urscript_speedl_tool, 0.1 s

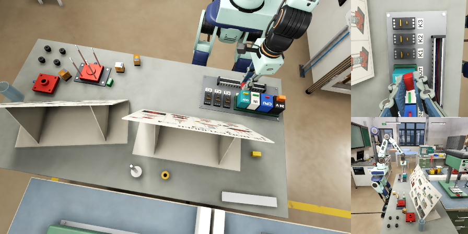R 301 634 409, -2 100 0, -8 0 100, 15. Base. Camera 778, 5 92 39, 100 -5 0

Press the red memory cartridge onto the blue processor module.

speedl(in_tool([-0.221, -0.049, 0.015, 0.03, 0.06, 0.52]), a=5)
rq_move(255)
set_base([0.000, 0.000, 0.00])
